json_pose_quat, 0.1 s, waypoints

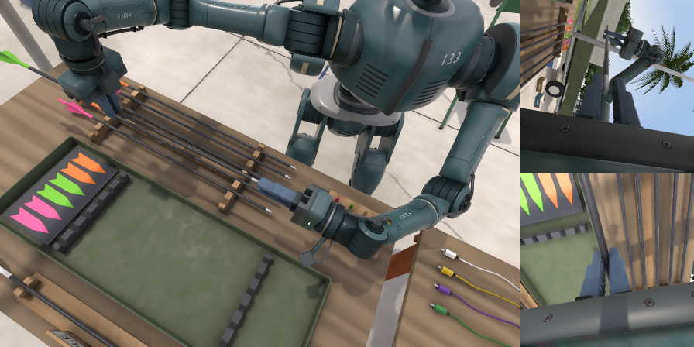R 292 -606 1020, 0 0 -100, -96 30 0, 7. L 405 -252 1023, -30 -95 0, 13 -4 99, 15. Base. Camera 664 -260 1517, -50 -1 -87, -17 98 9
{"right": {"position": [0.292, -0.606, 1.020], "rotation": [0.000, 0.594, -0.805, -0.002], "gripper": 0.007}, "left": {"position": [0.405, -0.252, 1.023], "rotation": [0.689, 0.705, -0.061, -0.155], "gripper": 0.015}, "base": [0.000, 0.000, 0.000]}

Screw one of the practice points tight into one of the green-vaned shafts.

{"right": {"position": [0.291, -0.605, 1.020], "rotation": [-0.001, 0.595, -0.804, 0.000], "gripper": 0.000}, "left": {"position": [0.404, -0.251, 1.022], "rotation": [0.589, 0.681, 0.194, -0.391]}, "base": [0.000, -0.001, 0.001]}
